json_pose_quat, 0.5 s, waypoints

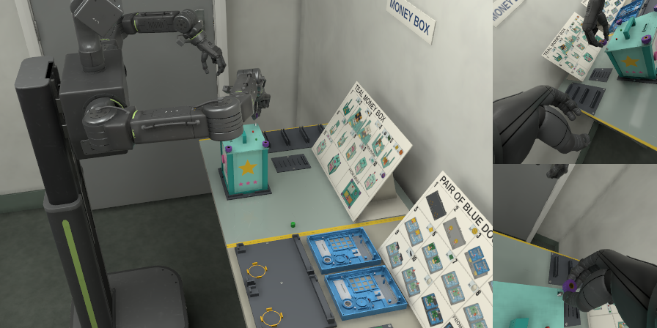R 529 66 212, 0 0 -100, 49 87 0, 13, tips 13 28 104, 20 54 105, 6 51 105, -8 35 47, -18 35 43. L 431 329 260, -1 0 -100, -88 48 0, 29, tips 13 -18 104, 20 -60 105, 5 -60 105, -8 -34 56, -18 -33 50. Base. Camera 198 -1426 1092, 16 80 -58, 98 -21 -2
{"right": {"position": [0.529, 0.066, 0.212], "rotation": [0.001, -0.256, -0.967, -0.002], "gripper": 0.013, "thumb": [0.013, 0.028, 0.104], "index": [0.020, 0.054, 0.105], "middle": [0.006, 0.051, 0.105], "ring": [-0.008, 0.035, 0.047], "little": [-0.018, 0.035, 0.043]}, "left": {"position": [0.431, 0.329, 0.260], "rotation": [0.002, 0.508, -0.861, -0.001], "gripper": 0.029, "thumb": [0.013, -0.018, 0.104], "index": [0.020, -0.060, 0.105], "middle": [0.005, -0.060, 0.105], "ring": [-0.008, -0.034, 0.056], "little": [-0.018, -0.033, 0.050]}, "base": [0.000, 0.000, 0.000]}

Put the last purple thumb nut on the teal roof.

{"right": {"position": [0.532, 0.063, 0.195], "rotation": [0.003, -0.256, -0.967, -0.007], "gripper": 0.000, "thumb": [0.014, 0.042, 0.099], "index": [0.019, 0.046, 0.103], "middle": [0.005, 0.047, 0.103], "ring": [-0.009, 0.035, 0.048], "little": [-0.018, 0.035, 0.042]}, "left": {"index": [0.020, -0.059, 0.105], "ring": [-0.008, -0.034, 0.055]}}
